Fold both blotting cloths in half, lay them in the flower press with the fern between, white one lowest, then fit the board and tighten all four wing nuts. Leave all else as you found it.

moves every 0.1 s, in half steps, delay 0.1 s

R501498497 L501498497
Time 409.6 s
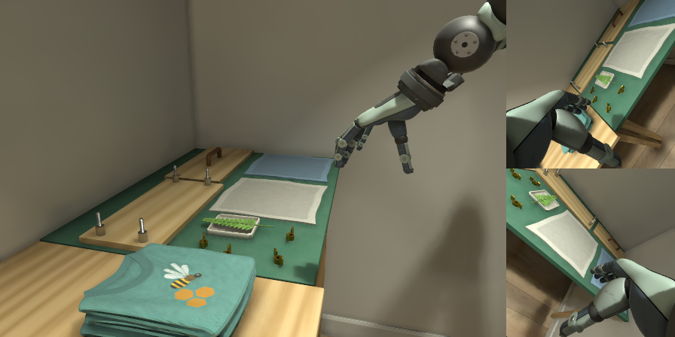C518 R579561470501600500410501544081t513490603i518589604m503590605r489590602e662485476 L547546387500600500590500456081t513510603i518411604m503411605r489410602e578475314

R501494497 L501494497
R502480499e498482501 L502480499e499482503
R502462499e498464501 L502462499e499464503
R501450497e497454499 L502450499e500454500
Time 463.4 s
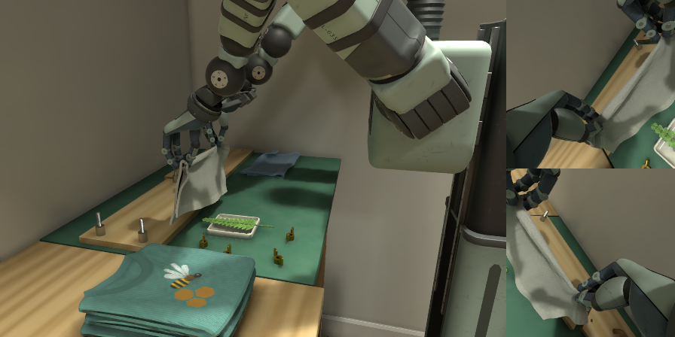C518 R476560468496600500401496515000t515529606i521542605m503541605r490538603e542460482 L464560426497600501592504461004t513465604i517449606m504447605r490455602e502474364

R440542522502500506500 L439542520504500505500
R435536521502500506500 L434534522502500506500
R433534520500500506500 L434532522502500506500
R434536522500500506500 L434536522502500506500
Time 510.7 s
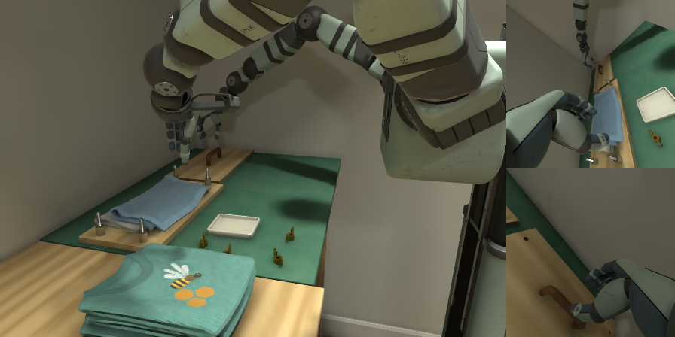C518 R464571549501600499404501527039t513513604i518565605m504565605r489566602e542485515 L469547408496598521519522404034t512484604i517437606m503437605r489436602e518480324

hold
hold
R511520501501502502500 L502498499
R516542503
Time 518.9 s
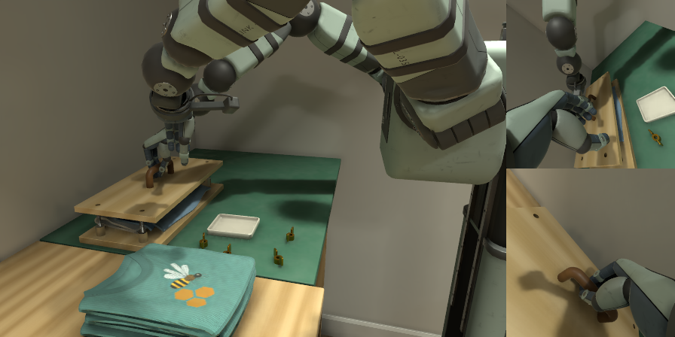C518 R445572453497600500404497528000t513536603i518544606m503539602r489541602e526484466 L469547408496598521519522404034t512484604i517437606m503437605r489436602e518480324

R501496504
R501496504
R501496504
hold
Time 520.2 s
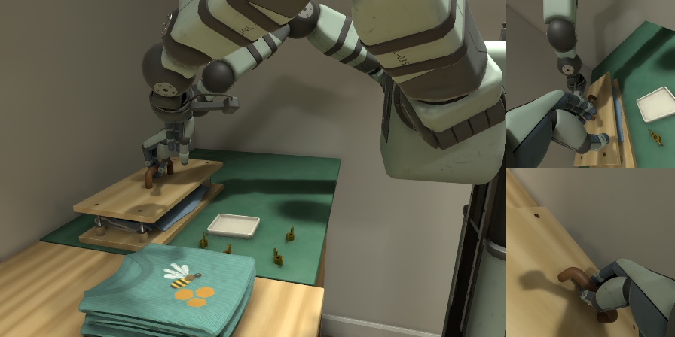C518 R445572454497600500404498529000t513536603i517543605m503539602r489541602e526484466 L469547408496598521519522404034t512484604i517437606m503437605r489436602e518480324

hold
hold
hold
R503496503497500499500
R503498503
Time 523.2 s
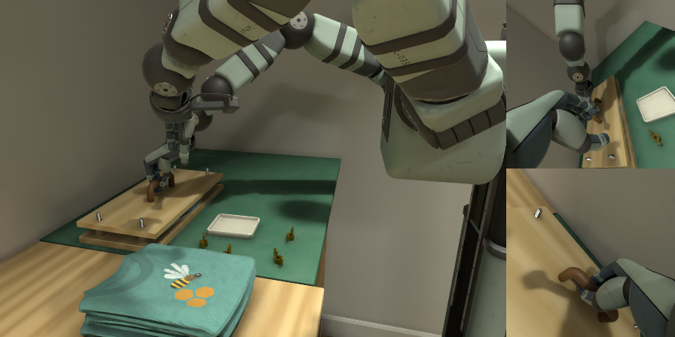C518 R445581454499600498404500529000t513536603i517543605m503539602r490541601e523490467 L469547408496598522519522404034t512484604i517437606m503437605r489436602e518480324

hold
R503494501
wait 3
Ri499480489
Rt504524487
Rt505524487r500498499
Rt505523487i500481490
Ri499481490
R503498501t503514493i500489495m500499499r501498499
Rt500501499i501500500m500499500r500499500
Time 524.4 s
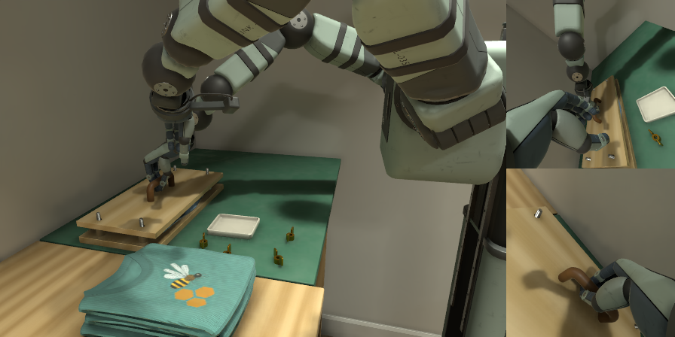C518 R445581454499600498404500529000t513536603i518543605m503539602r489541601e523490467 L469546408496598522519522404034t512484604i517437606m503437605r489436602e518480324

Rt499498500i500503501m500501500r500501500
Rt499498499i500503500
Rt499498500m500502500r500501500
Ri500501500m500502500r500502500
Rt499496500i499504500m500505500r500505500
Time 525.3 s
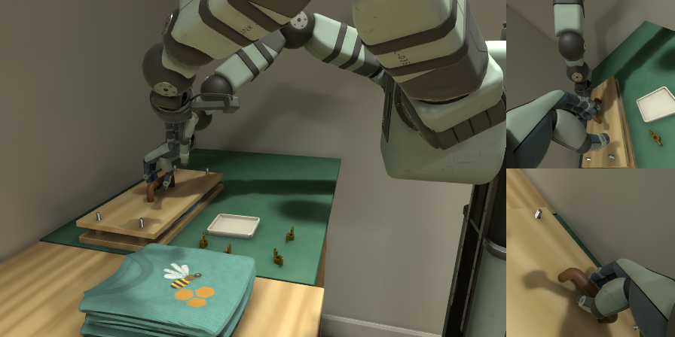C518 R445580454499600498404500529018t512523604i517555605m503553604r489555602e523490467 L469546408496598522519522404034t512484604i517437606m503437605r489436602e518480324

Rt501492501i500508500m500510501
hold
hold
hold
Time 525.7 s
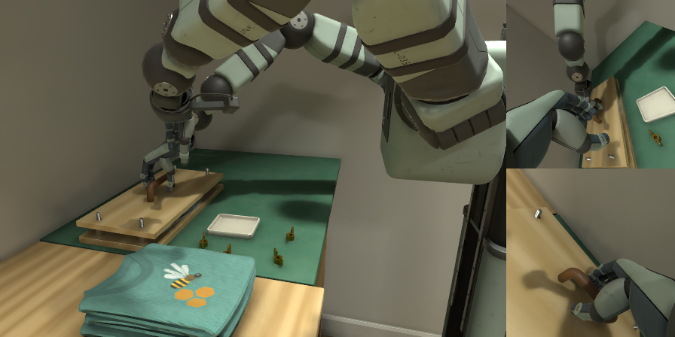C518 R445580454499600498404500529040t513513605i517565605m503565605r489565602e523490467 L469547408496598521519522404034t512484604i517437606m503437605r489436602e518480324

hold
R504494501
R504482501
R504464501502500499500
R504444501
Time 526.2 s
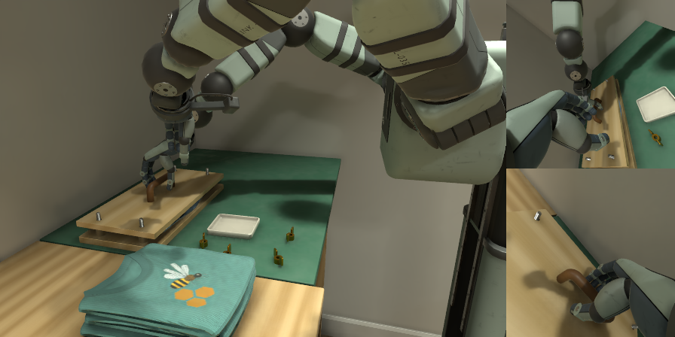C518 R445577454499600499404500529040t513513605i517565605m503565605r489566602e524488466 L469547408496598521519522404034t512484604i517437606m503437605r489436602e518480324

R503436501502500499500
R503444501502500499500
R503464501
R503484501
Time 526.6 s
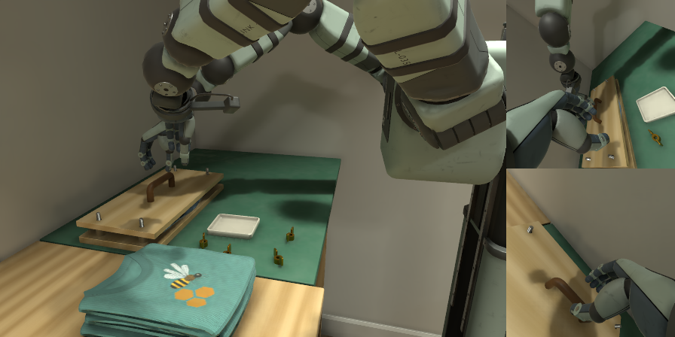C518 R445566454500600500404500529040t513513605i517565605m503565605r489566602e528481466 L469546408496598522519522404034t512484604i517437606m503437605r489436602e518480324

R503494501
hold
hold
Ri500501500
Rt500496500i501506501m500503500r501497500
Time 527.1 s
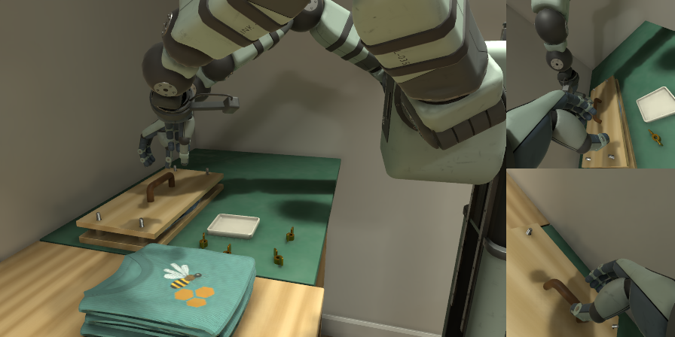C518 R445565454500600500404500529040t513513605i517565605m503565605r489566602e528481466 L469547408496598521519522404034t512484604i517437606m503437605r489436602e518480324

Rt500488501i501514501m501510501r501486493
Rt500481500i502519500m502518501r502470474
Rt500481498i502517498m502520500r502472460
Rm501515499r502484466
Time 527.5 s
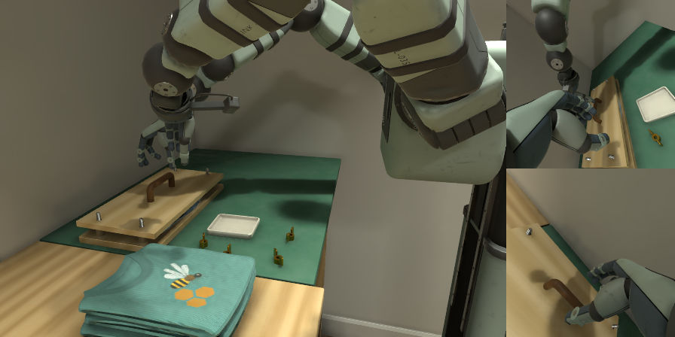C518 R445565454500600500404500529075t513496605i519585606m505582607r491537577e528481466 L469546408496598521519522404034t512484604i517437606m503437605r489436602e518480324

Rt500494498r501497479
hold
Ri500501500r500500496
R509498497500498500500t500503501i500497501m500497500r500500498 L503502497497496499500
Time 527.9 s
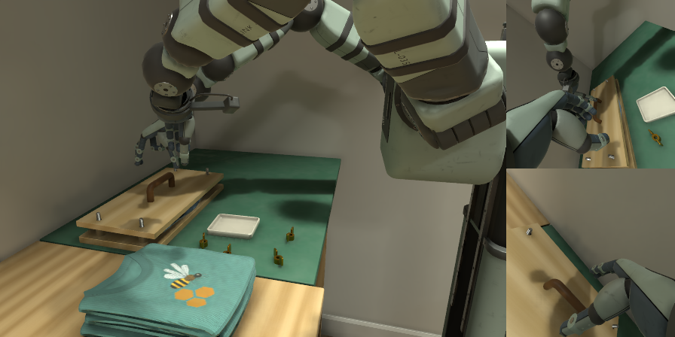C518 R445565454500600500404500529081t513490603i520589604m505590606r492534557e528481466 L469546408496598522519522404034t512484604i517437606m503437605r489436602e518480324

R526498483500494500500t500506502i500499501m500499500 L505508484496486499500
R546498466500488500500t500515503i500496501m500495500r500500498 L506514468496472499500
R565496449500482500500t500505501i500499500m500499500r499500500 L508520453493460498500
R577496439500478500500t500505500i500496500m500496500r500500501 L510524446490452495500
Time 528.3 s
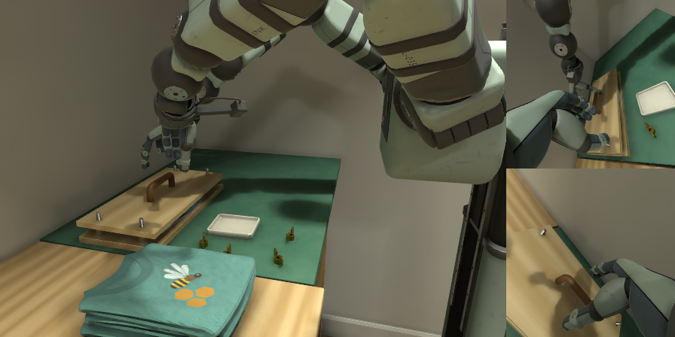C518 R455565445500600500402500519073t513500606i520585606m505586606r491534555e531476465 L470551400494599515541517410034t512484604i517437606m503437605r489436602e522481320

R581496438500478500500t500504499i500493500m500494500r500500501 L508528442488448496500
R581498438500478500500t500508499i500491500m500490500 L507530443490446495500
R582500435499478498500t500508500i500490500m500489500e517480501 L507530443489446493500
R582500435499478498500t500509500i500490500m500489500e512486504 L507528443491448492500
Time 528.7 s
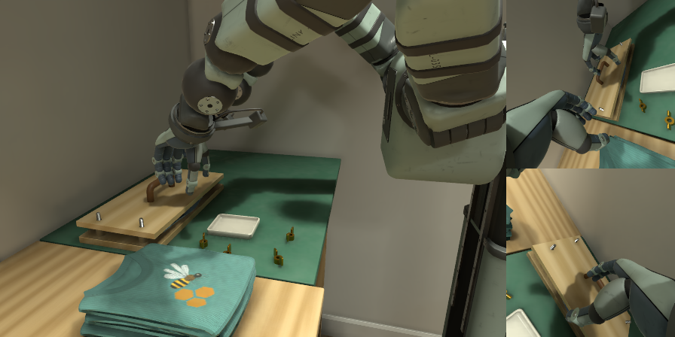C518 R473565431500600500400500502054t513507605i520574606m505575606r492534556e537469463 L472557387495600505573507432034t512484604i517437606m503437605r489436602e528481316

R581498438500478500500t500510500i500489500m500489500 L505528444491450492500
R582496435500476500500t500509500i500489500m500489500 L505526450493454492500
R584498435499476498500t500500499i500499500m500497500e511492488 L506520460496464493500
R570498445499482498500t501511498i500494499m500493498r500500498e496504506 L504512473496476495500
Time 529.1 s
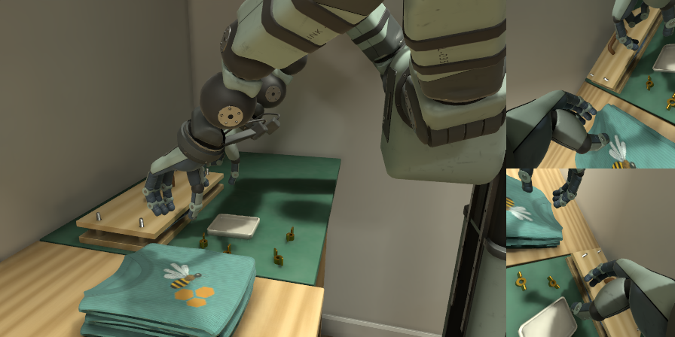C518 R490564418500600500401500485037t513515605i520565606m505565606r492534556e541465461 L472562377500600501590501457034t512484604i517437606m503437605r489436602e529479316

R537500473499490498500t500501500i500497500m500497500r500500499e475522525
R511500494i500498500e463534540
R501500502500500500500t500510498i500493499m500494499e457544543 L501498504
Rt500499500i500499500m500499500r500500501e459550541
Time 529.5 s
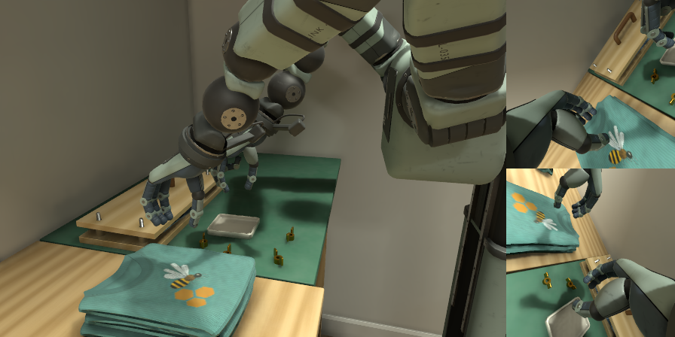C518 R492564416500600500402500482028t513519604i520560605m505561605r492534555e534471468 L472563376500600500591499459034t512484604i517437606m503437605r489436602e529478317

R503500501t500499500m500499500e462554538
R506500500e464556533
R528500482500494500500e478536509
R557498456500484500500e494510475
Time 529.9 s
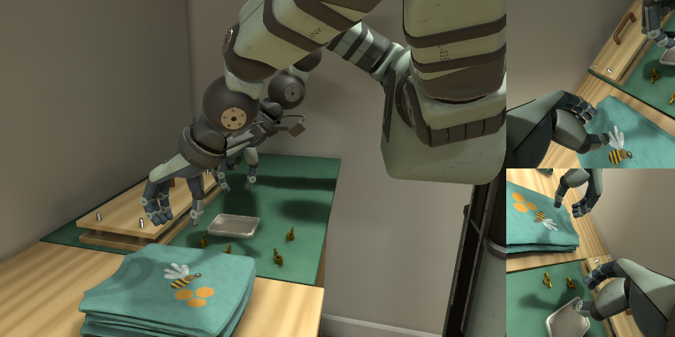C518 R494564414500600500402500481028t513519604i520560605m505560605r492534556e528481474 L472563376500600500591499459034t512484604i517437606m503437605r489436602e529478317

R579500438500478500500e501496453
R584502435500476500500e504496448
R567528448500474500500e493520458
R544562469500474500500e477550474
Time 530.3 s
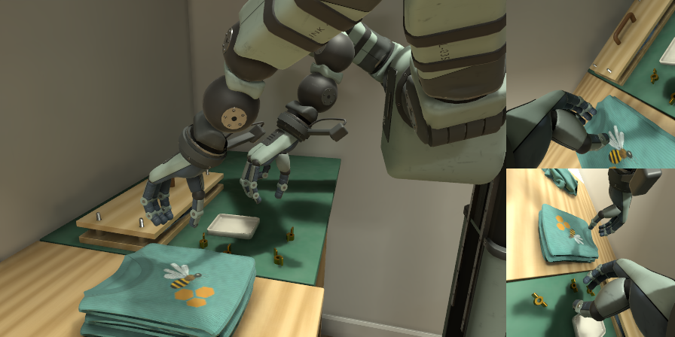C518 R510566401500600500407500464028t513519604i520560605m505560605r492534556e528482464 L473563376500600500591500459034t512484604i517437606m503437605r489436602e529478317

R523570486500478500500e473556488
R509558497500484500500
R504534501
R503512501
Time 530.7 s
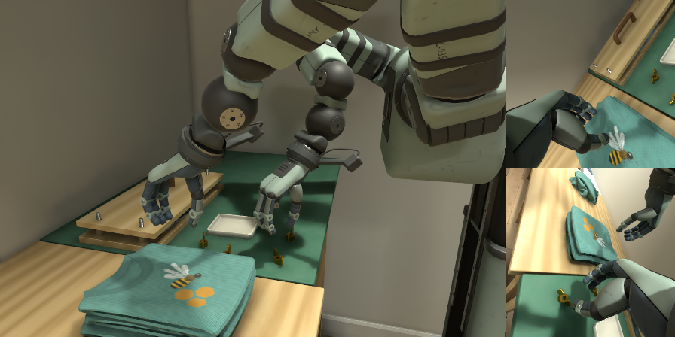C518 R513579399500600500412500453028t513519604i520560605m505560605r492534556e523491463 L472563376501600500591499459034t512484604i517437606m503437605r489436602e529478317

R503500501500500500500
hold
hold
hold
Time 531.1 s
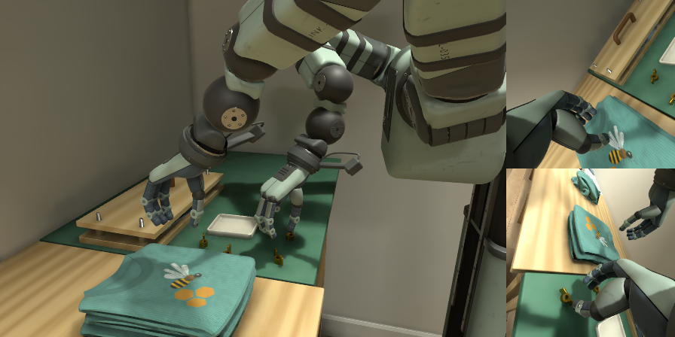C518 R513579399500600500412500453028t513519604i520560605m505560605r492534556e523491463 L472563376500600500591499459034t512484604i517437606m503437605r489436602e529478317

R501500502
L501498504
hold
R501498502
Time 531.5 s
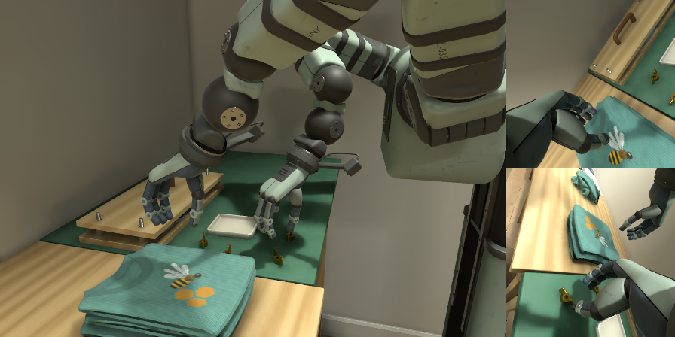C518 R512579399500600500412501453028t513519604i520560605m505560605r492534556e523491463 L472563377500600500591499459034t512484604i517437606m503437605r489436602e528478317

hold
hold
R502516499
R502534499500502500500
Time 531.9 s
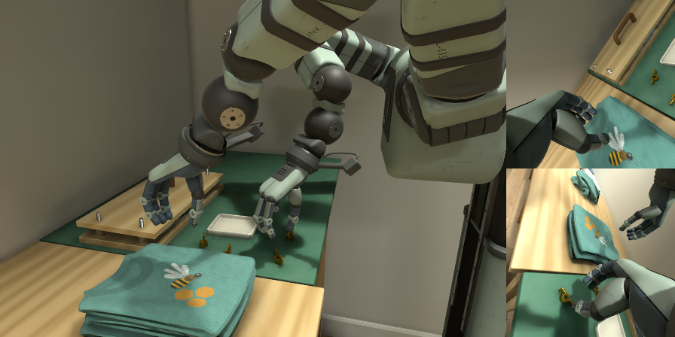C518 R512580399500600500412500453028t513519604i520560605m505560605r492534556e523492463 L472563377500600500591499459034t512484604i517437606m503437605r489436602e528478317

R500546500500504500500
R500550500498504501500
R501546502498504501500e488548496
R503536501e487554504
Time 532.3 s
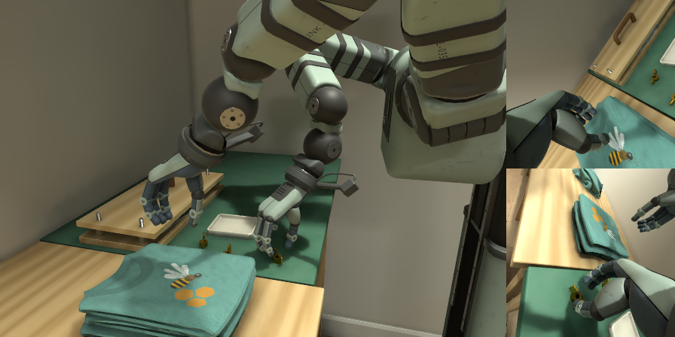C518 R512591399500600500410500456028t513519604i520560605m505560605r492534556e521500460 L472563377500600500591499459034t512484604i517437606m503437605r489436602e528478317

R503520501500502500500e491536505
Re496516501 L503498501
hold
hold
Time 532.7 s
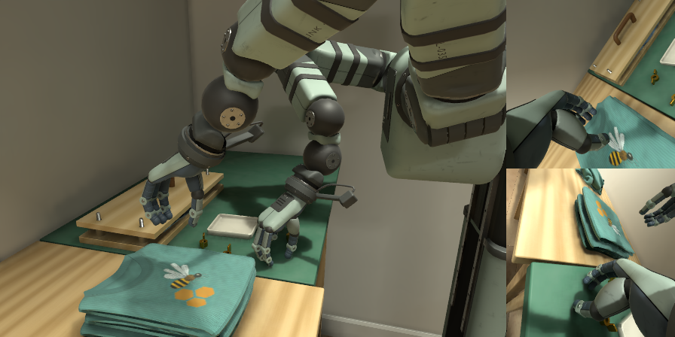C518 R512593399501600500410500456028t513519604i520560605m505560605r492534556e520504461 L472563377500600500591499459034t512484604i517437606m503437605r489436602e528478317

hold
R503480501
R503458501
R503438501
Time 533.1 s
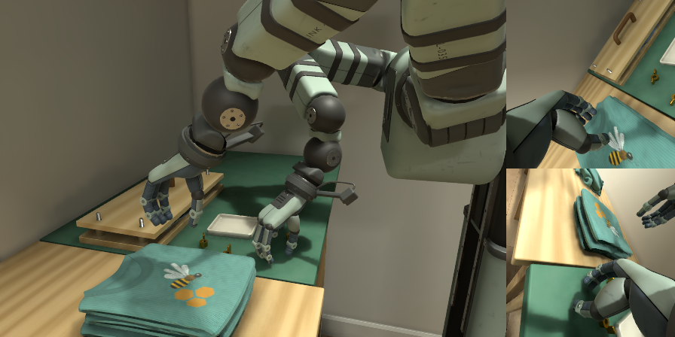C518 R512589399500600500410500456028t513519604i520560605m505560605r492534556e520501461 L472563377500600500591499459034t512484604i517437606m503437605r489436602e528478317

R503428501
R503436501
R503454501
R503476501
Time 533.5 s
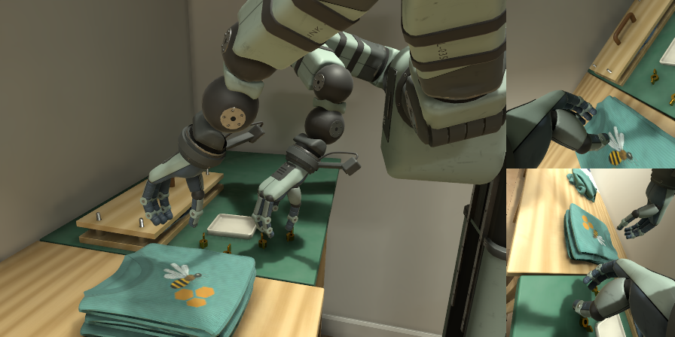C518 R512576399500600500410500456028t513519604i520560605m505560605r492534556e523492464 L472563377500600500591500459034t512484604i517437606m503437605r489436602e528478317

hold
hold
hold
R495502518500508500500
R487506536500516500500
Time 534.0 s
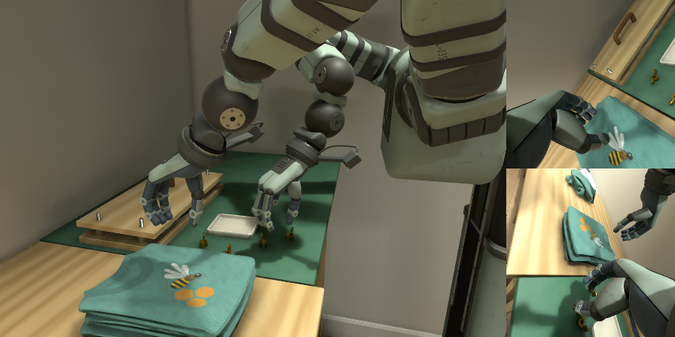C518 R511576400500600500409500458028t513519604i520560605m505560605r492534556e523492464 L472563376500600500591499459034t512484604i517437606m503437605r489436602e528478317

R478510554501522502500e494510527
R474512563501526502500e494510533
R478510556500524500500
R485506539500518500500
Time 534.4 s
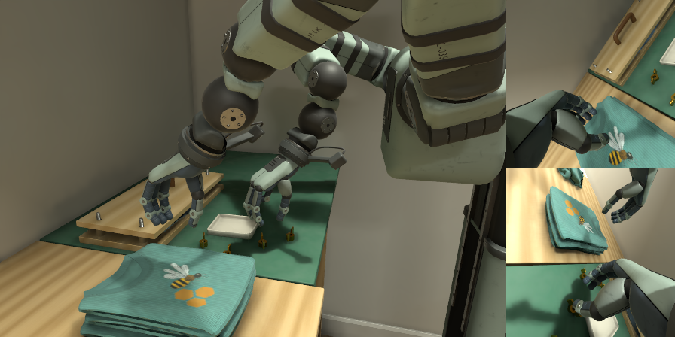C518 R506578411500600500404500473028t513519604i520560605m505560605r492534556e522493470 L472563377500600500591499459034t512484604i517437606m503437605r489436602e528478317

R494502521
hold
R503500501
hold
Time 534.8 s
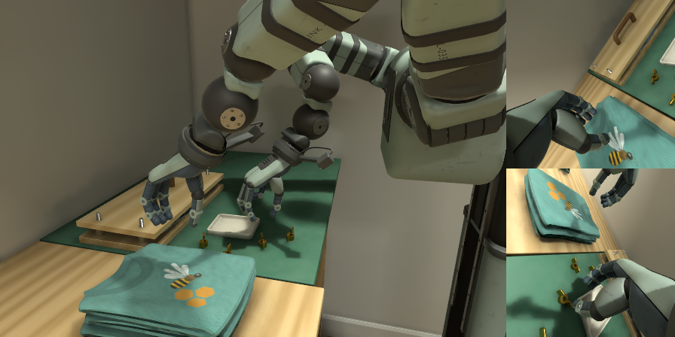C518 R505579414500600500402500478028t513519604i520560605m505560605r492534556e522493471 L472563376500600500591499459034t512484604i517437606m503437605r489436602e528478317

R503502501
R503514501
R503532501
R503546501498502501500
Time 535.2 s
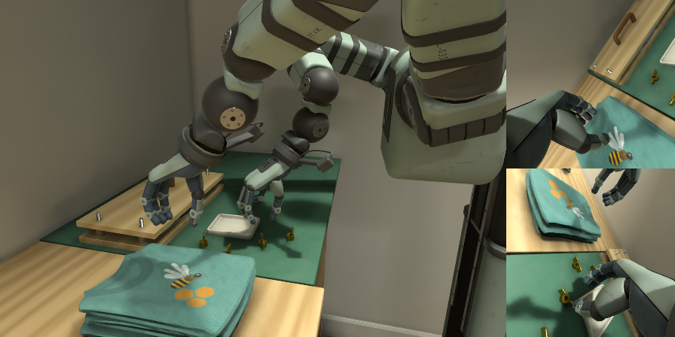C518 R505582414500600500402500478028t513519604i520560605m505560605r492534556e521495471 L472563377500600500591500459034t512484604i517437606m503437605r489436602e528478317

R503552501
R503548501
R503536501
R503518501
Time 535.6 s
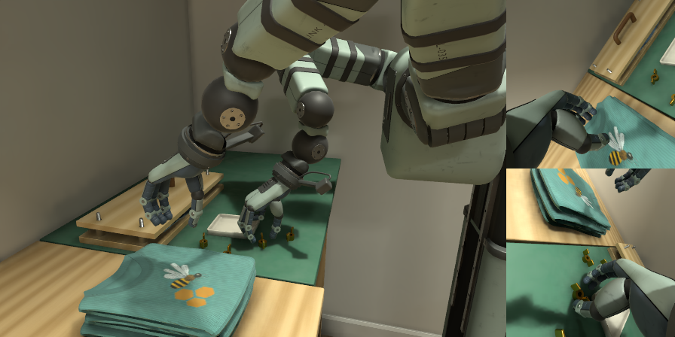C518 R505592414500600500402500479028t513519604i520560605m505560605r492534556e520502469 L472563377500600500591499459034t512484604i517437606m503437605r489436602e528478317

hold
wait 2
R502500499
R502504499500502500500
R502508499
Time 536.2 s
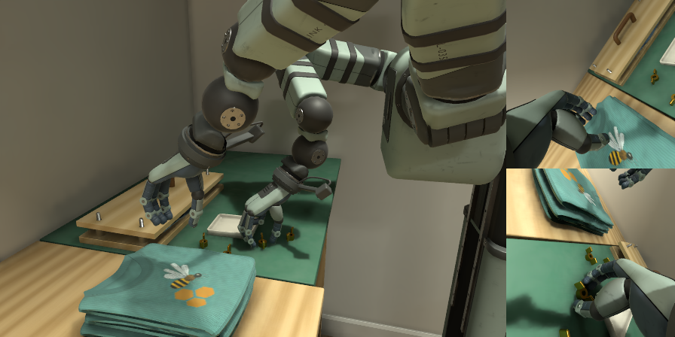C518 R505593414500600500402500479028t513519604i520560605m505560605r492534556e519503468 L472563377500600500591499459034t512484604i517437606m503437605r489436602e528478317

R502510499
R503498501t500501500
hold
hold
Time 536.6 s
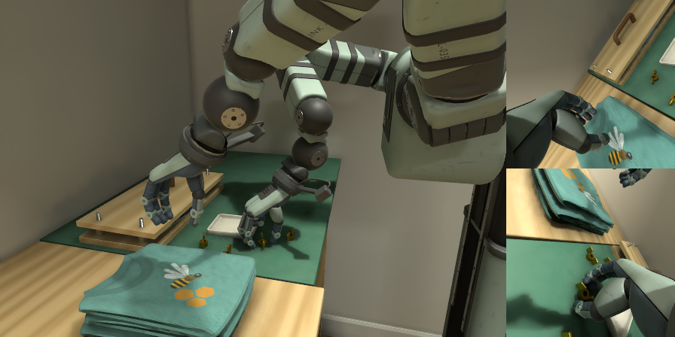C518 R505593414500600500402500480029t512519604i520560605m505560605r492534556e519503468 L472563377500600500591500459034t512484604i517437606m503437605r489436602e528478317

hold
hold
hold
Rt500502500i500497500m500498500
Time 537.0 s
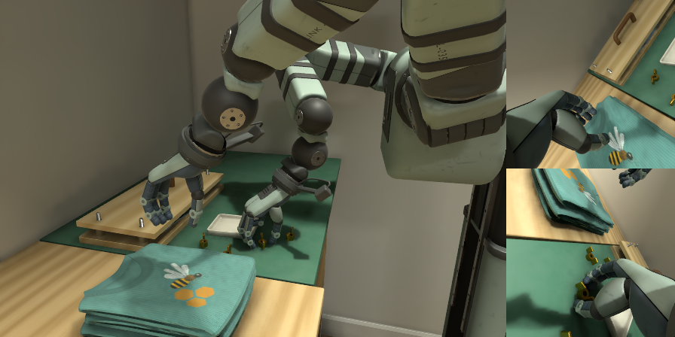C518 R505594414500600500402500480028t512519604i520560605m505560605r492534556e519503468 L472563377500600500591499459034t512484604i517437606m503437605r489436602e528478317

R503500503t500504500i500495500m500495500
Rt500504500i500495500
Rt500504500i500494500m500495500
Rt500504500i500494500m500495500
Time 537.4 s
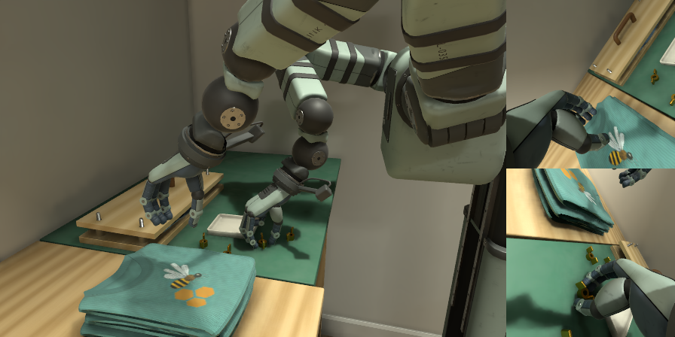C518 R505594414500600500402500480020t513522605i520555606m505555605r492534556e519503468 L472563377500600500591500459034t512484604i517437606m503437605r489436602e528478317

Rt500505500i500494500m500495500
Rt500505500i500494500m500495500
Rt500506500i500494500m500495500
Rt500507500i500494500m500495500
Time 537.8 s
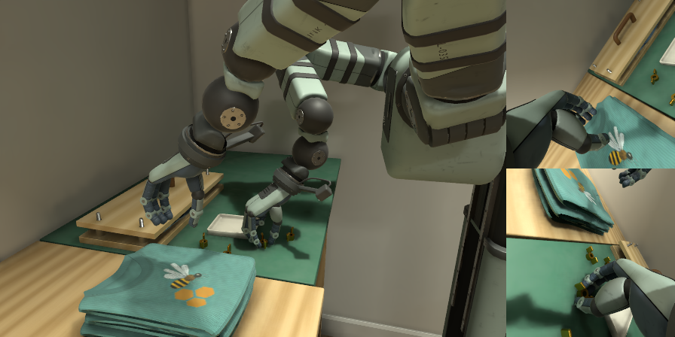C518 R505593414500600500402500480013t513523605i520548606m505549605r492534556e519503468 L472563377500600500591500459034t512484604i517437606m503437605r489436602e528478317

Rt500503499i500499499m500495500
Rt500508498i499496499m500498499
Rt501514495i499494497m500497497r500500498
Rt501519494i498492497m500495496
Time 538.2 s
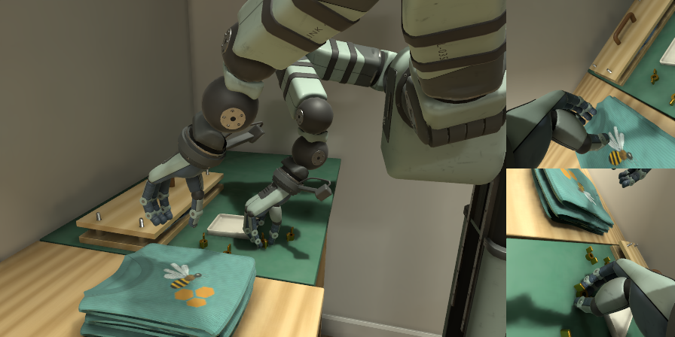C518 R505593414500600500402500480010t513524605i520546606m505547605r492534555e519503468 L472563377500600500591499459034t512484604i517437606m503437605r489436602e528478317

Rr500500497 Lt500503501i501496501m500498500r500501499
Rm500493497 Lt500511501i501487501m500492501r500512495
Rr500500498 Lt500520500i502479500m501483501r501527479
Rr500500498 Lt501522498i502480498m502478500r502528463
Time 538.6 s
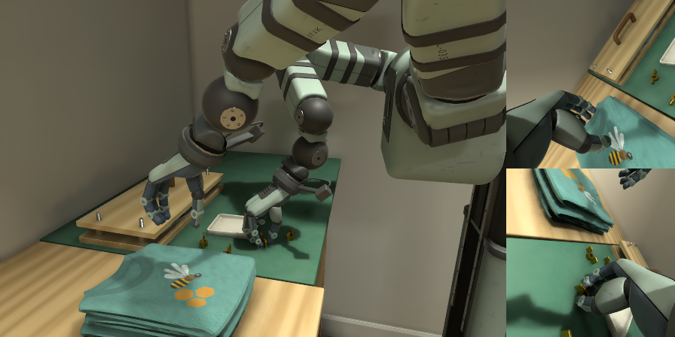C518 R505593414500600500402500480009t513525605i520546606m506548605r492534552e519503468 L472563377500600500591499459054t512494606i518425607m503429606r491450596e528478317

Lt501517498i502486498m502481499r501516464
Rr500500498 Li501494498r501505477
Lr501499490
Rr500500498 Lr500500495
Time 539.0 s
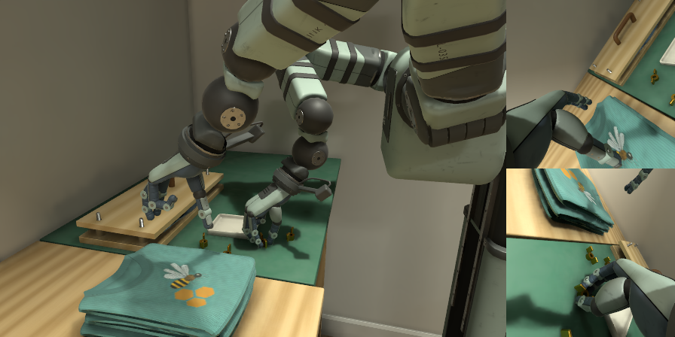C518 R505593414500600500402500480009t513525605i520546606m506548605r492534550e519503468 L472563377500600500591500459081t513510603i520411604m505410606r492466559e528478317

Lr500500496
hold
Rm499492496r500501499
hold
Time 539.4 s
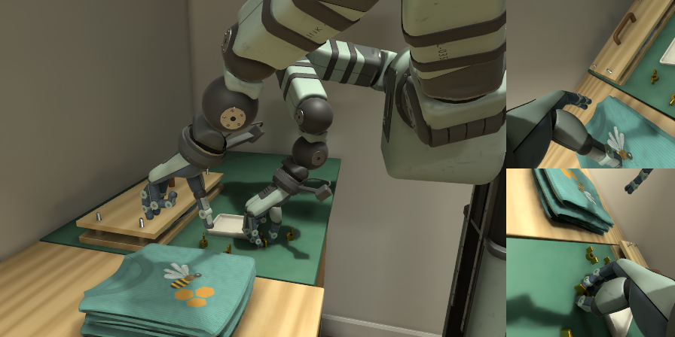C518 R505593414500600500402500480009t513525605i520546606m506548605r492534549e519503468 L472563377500600500591499459081t513511603i520411604m505410606r492466555e528478317

hold
hold
Rt502517495r500501499
hold
hold
